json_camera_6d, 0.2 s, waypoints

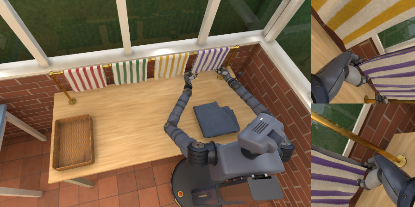R 512 -292 1466, -87 -45 19, 45 -58 68, 31, tips 15 23 124, 21 69 125, 4 69 125, -12 70 121, -27 74 109. L 320 -253 1442, 76 -57 32, 62 50 -60, 30, tips 15 -24 124, 21 -68 126, 4 -69 125, -12 -70 122, -28 -74 109. Base. Camera 1273, 3 -50 -87
{"right": {"position": [0.512, -0.292, 1.466], "rotation": [0.198, -0.675, -0.710, 0.448, -0.582, 0.678], "gripper": 0.031, "thumb": [0.015, 0.023, 0.124], "index": [0.021, 0.069, 0.125], "middle": [0.004, 0.069, 0.125], "ring": [-0.012, 0.070, 0.121], "little": [-0.027, 0.074, 0.109]}, "left": {"position": [0.320, -0.253, 1.442], "rotation": [-0.180, -0.650, -0.738, 0.625, 0.504, -0.596], "gripper": 0.030, "thumb": [0.015, -0.024, 0.124], "index": [0.021, -0.068, 0.126], "middle": [0.004, -0.069, 0.125], "ring": [-0.012, -0.070, 0.122], "little": [-0.028, -0.074, 0.109]}, "base": [0.000, 0.000, 0.000]}

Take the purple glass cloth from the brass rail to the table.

{"right": {"position": [0.513, -0.293, 1.466], "rotation": [0.197, -0.675, -0.711, 0.449, -0.582, 0.678], "gripper": 0.023, "thumb": [0.015, 0.027, 0.124], "index": [0.021, 0.064, 0.125], "middle": [0.004, 0.064, 0.125], "ring": [-0.012, 0.065, 0.121], "little": [-0.027, 0.069, 0.109]}, "left": {"position": [0.320, -0.253, 1.443], "rotation": [-0.180, -0.651, -0.738, 0.625, 0.503, -0.597], "gripper": 0.022, "thumb": [0.015, -0.028, 0.124], "index": [0.021, -0.062, 0.126], "middle": [0.004, -0.064, 0.125], "ring": [-0.012, -0.065, 0.122], "little": [-0.028, -0.069, 0.109]}, "base": [0.000, 0.000, 0.000]}
